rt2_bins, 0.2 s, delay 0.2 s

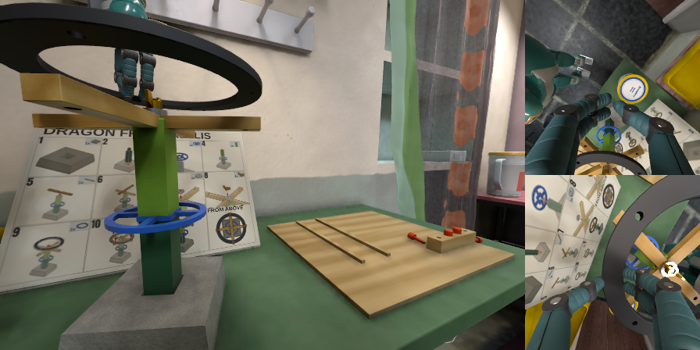R 571 -109 328, -7 0 -100, -99 -14 7, 22, tips 0 -19 144, 12 20 147, -12 20 147. L 387 155 373, 0 0 -100, 96 28 0, 3, tips 0 11 145, 12 -9 146, -12 -9 146. Base. Head -40 6. Camera 178 -59 231, 76 -64 -10, -64 -76 0

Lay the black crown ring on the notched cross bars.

0 128 129 127 128 128 128 241 128 128 128 128 128 128 128 128 128 128 128 128 128 128 128 249 128 128 128 128 128 128 128 128 128 128 128 128 128 128
